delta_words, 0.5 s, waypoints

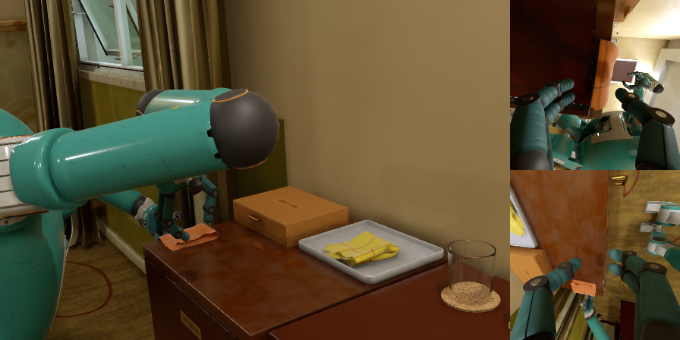R -139 366 1015, 13 95 28, -82 26 -51, 40, tips 0 -29 146, 12 28 147, -12 28 147. L -255 538 1416, 51 8 -85, 5 -100 -7, 60, tips 0 39 145, 12 -38 146, -12 -38 147. Base. Camera 520, -2 26 97, 100 7 0

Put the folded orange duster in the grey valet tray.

R right 0 open 1t500500500i500500500m500500500 L right 18 up 13 near 31 open 1t500500500i500500500m500500500 B500500500
